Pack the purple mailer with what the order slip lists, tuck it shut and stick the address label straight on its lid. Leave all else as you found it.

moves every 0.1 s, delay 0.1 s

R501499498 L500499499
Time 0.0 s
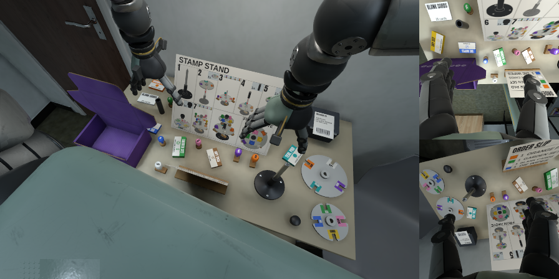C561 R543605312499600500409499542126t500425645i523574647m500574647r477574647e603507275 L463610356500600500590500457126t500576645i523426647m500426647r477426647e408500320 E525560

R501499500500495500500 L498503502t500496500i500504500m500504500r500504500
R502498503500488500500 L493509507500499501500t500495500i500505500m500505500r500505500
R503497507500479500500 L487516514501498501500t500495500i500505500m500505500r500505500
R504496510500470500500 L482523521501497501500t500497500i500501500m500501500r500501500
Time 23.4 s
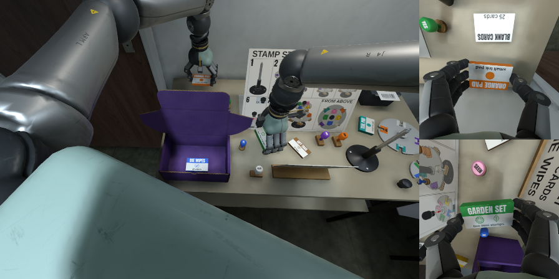C561 R552643336500600499527499404086t500446645i523549646m500549646r477549646e594530289 L494638407502600500400502506073t500547645i523457647m500456647r477456647e453545348 E525560

R508452490500510500500 L501438461e477448490
R507461487500519500500 L501438461499499501500e482450486
R507471484500527500500 L501439461e486452483
R506480484500530500500 L501440461499499500500e489453480
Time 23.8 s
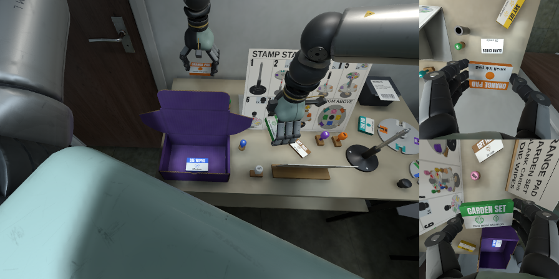C561 R555623333500600499510499401085t500445645i523548646m500548646r477548646e600518283 L495611392502600501400502505073t500547645i523457647m500456647r477456647e440522344 E525560

R505486484500530500500 L502440461e492452476
R504488484499530500500 L502444455499499500500e491456474
R505488484499530500500 L502451449e490463474
R505487485500529500500e511496490 L502462443e488467473
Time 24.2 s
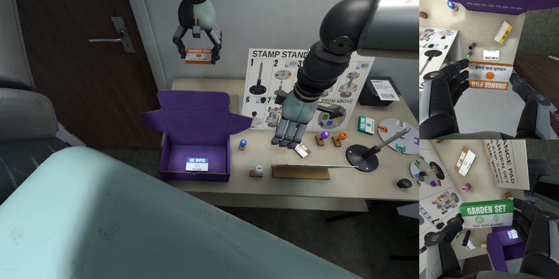C561 R557616326500600498465498406085t500445645i523548646m500548646r477548646e606516278 L495586374502600500400502504073t500547645i523457647m500456647r477456647e433501333 E525560

R505487485500530500500e507487488 L503472436e487474475
R504487484500530500500e507488488 L503484432e486486482
R504488484500529500500e509495489 L502492431499499500500e488494489
R504490487500525500500e509498491 L503496432e491495492
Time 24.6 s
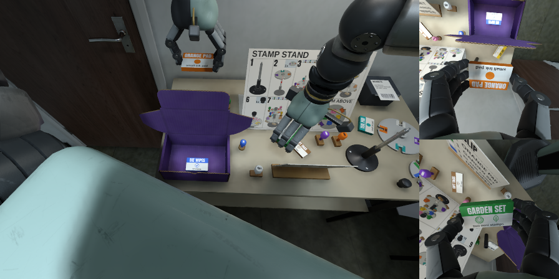C561 R559611320499600499428498431085t500445645i523548646m500548646r477548646e610512273 L496574348502600500400502503073t500547645i523457647m500456647r477456647e425491322 E525560

R503492491500519500500e505494492 L503502434e495496494
R502496494500511500500e502495495 L500521446
Re500498499 L497541462e505517518
L495556481
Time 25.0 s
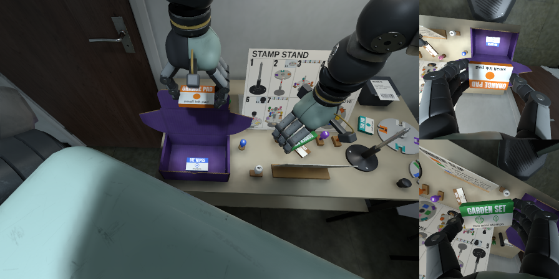C560 R560607317498600499411498454085t500445645i523548646m500548646r477548646e613510270 L496577321501600501400501503073t500547645i523457647m500456647r477456647e422490320 E525560

L494563496
L493564503
L494562504500501499500e514534525
L495557504e514532521
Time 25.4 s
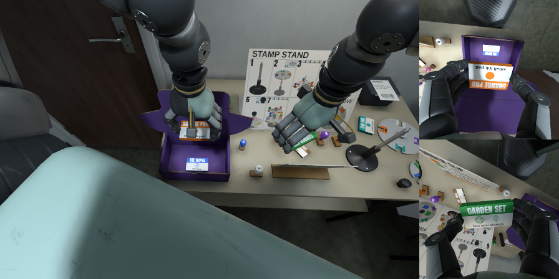C561 R560608316498600499411498454085t500445645i523548646m500548646r477548646e613510269 L494604317501600499400501502073t500547645i523457647m500456647r477456647e427503332 E525560

L496551505e511538520
L497539505e504539517
L498527503e501529511
L499514501
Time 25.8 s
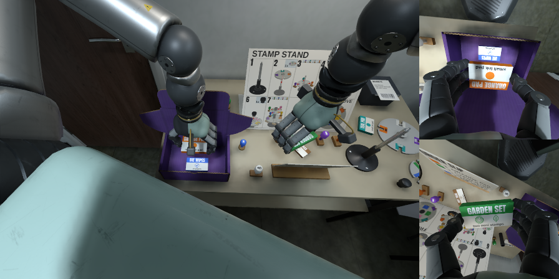C561 R560608316498600499411498454085t500445645i523548646m500548646r477548646e613510269 L492627320501600499400501503073t500547645i523457647m500456647r477456647e431518341 E525560

hold
hold
hold
R500499499
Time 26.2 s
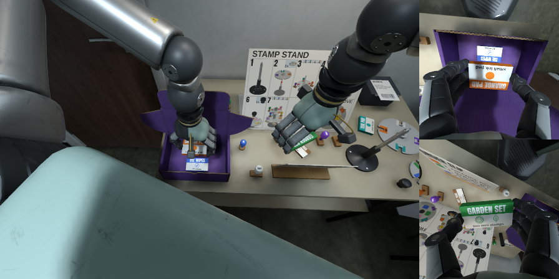C561 R560608316498600499411498454085t500445645i523548646m500548646r477548646e613510269 L492630321502600500400502503073t500547645i523457647m500456647r477456647e431522342 E525560

hold
L500499500
L501499501
R499499499
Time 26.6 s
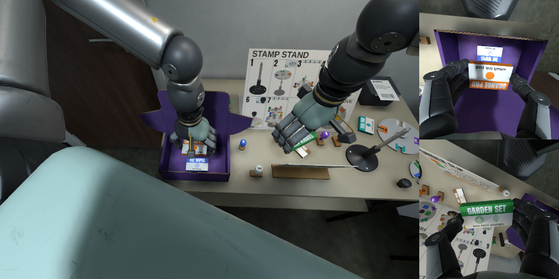C561 R560608316498600499411498454085t500445645i523548646m500548646r477548646e613510269 L492630321502600500400502503073t500547645i523457647m500456647r477456647e431522342 E525560

hold
hold
hold
L500510499e501514504
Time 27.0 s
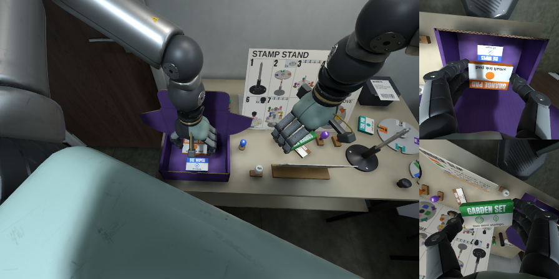C561 R560608316498600499411498454085t500445645i523548646m500548646r477548646e613510270 L492630321502600500400502503073t500547645i523457647m500456647r477456647e431522342 E525560

L500523499e502528508
L500534499
L500539499
L500538498e503536506
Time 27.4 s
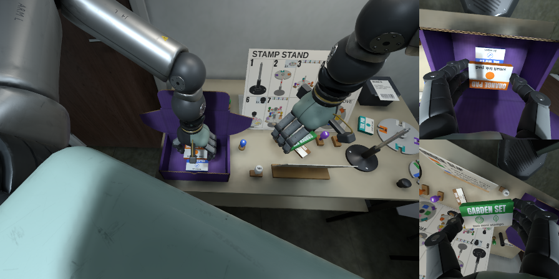C561 R560608316498600499411498454085t500445645i523548646m500548646r477548646e613510270 L492642322501600500400501503073t500547645i523457647m500456647r477456647e432531345 E525560

L501533498501501499500e500537503
R500500498 L500525498e502525502
L500516498
L500507499
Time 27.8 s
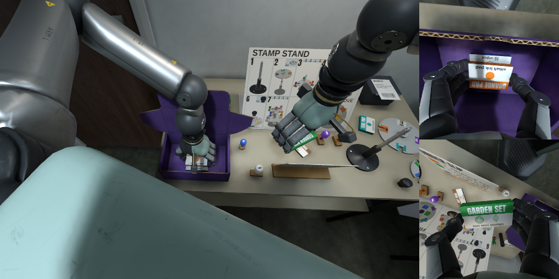C561 R560607316498600499411498454085t500445645i523548646m500548646r477548646e613510269 L492655321502600500400502504073t500547645i523457647m500456647r477456647e434544346 E525560

L499503499
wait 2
Lt500495500i500504500m500502500r500502500
L500499499t500500499i500501500m500501500r500500501
Lt500501500i500499500m500499500r500499500
L500499499500500500500m500499500
Lt500500501i500499500m500498500r500499499
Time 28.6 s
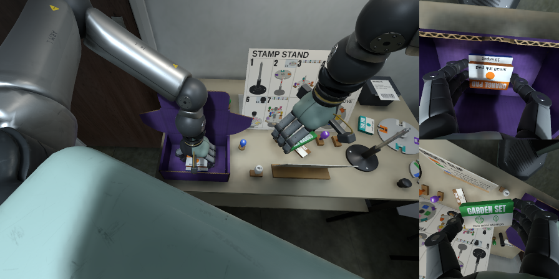C561 R560608316498600499411498454085t500445645i523548646m500548646r477548646e613510269 L492656321502600500400502504076t500549645i523456647m500455647r477455647e434546347 E525560

Lt500501500i500499500r500498500
Lt500505500i500494500m500495500r500495500
Lt500509500i500490500m500491500r500491500
hold
Lt500504500
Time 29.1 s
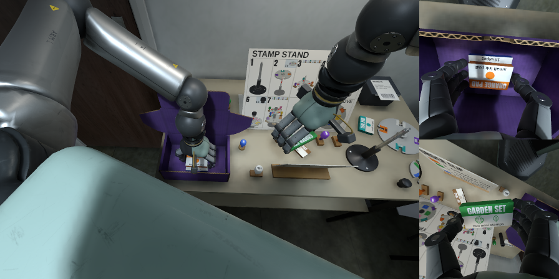C561 R560608316498600499411498454085t500445645i523548646m500548646r477548646e613510269 L492656321502600500400502504084t500552645i523451647m500451647r477451647e434546347 E525560

hold
hold
Lm500499500
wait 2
L500498499
L500493499
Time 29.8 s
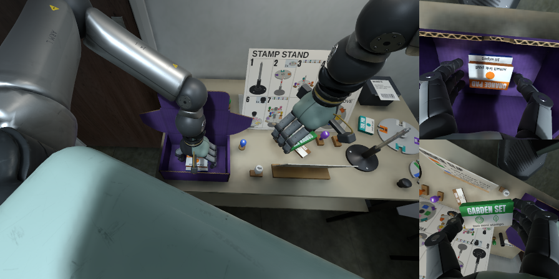C561 R560608316498600499411498454085t500445645i523548646m500548646r477548646e613510269 L492656321502600500400502504093t500556645i523445647m500445647r477446647e434546347 E525560

L500484498
L500471497
L499456497
L500445497e492463493
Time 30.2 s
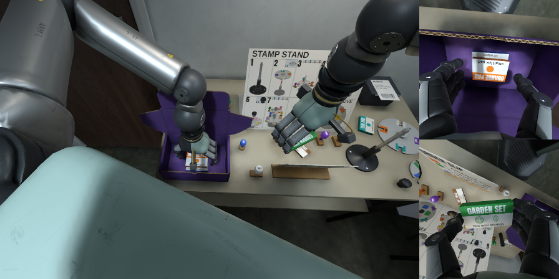C561 R560608316498600499411498454085t500445645i523548646m500548646r477548646e613510269 L492647321502600500400502504093t500556645i523445647m500445647r477446647e432541346 E525560

L500439496e491458490
L501435496e489458487
L503432496e489458484
L504429496e489458481
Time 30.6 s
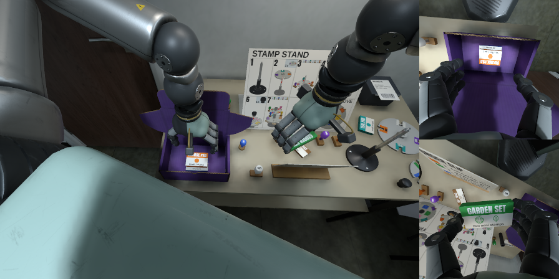C561 R560608316498600499411498454085t500445645i523548646m500548646r477548646e613510269 L492620320502600501400502504093t500556645i523445647m500445647r477446647e427524342 E525560

L504428495e488460479
R495500499500501500500 L505428496e490456474
R487503499500503500500 L505429499499501501500e491448464
R475508501500505500500 L504439516499509501500e494452462
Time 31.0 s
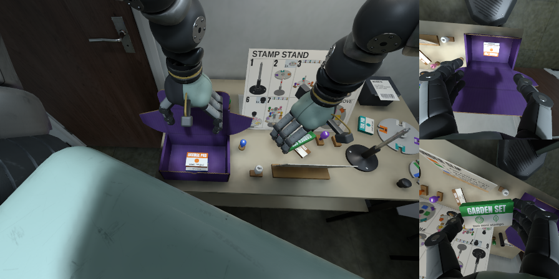C561 R559608317498600499411498455085t500445645i523548646m500548646r477548646e612510270 L494589318502600500400502504093t500556645i523445647m500445647r477446647e421506332 E525560

R463512501501508500500 L503458540500520501500e501467473
R452515503501511500500 L502477561500528501500e510480487
R445518505500512500500 L500490571500532501500e518489499
R442519504500512500500 L499501570500533501500e523497508
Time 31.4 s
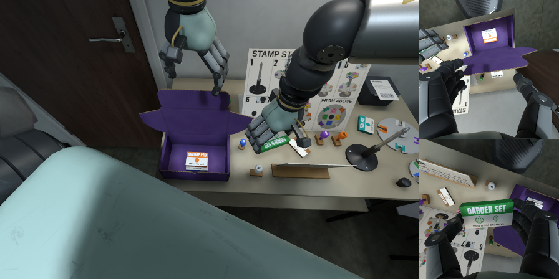C560 R541614318498600499405498468085t500445645i523548646m500548646r477548646e603514280 L495573338502600499407502536093t500556645i523445647m500445647r477446647e421490320 E525560

R441519503501512500500 L500512567500534501500
R441518501501513501500 L500527558501533500500
R441518501501513501500 L500545547501531500500
R445517502501512500500 L500557534501528500500e515535531
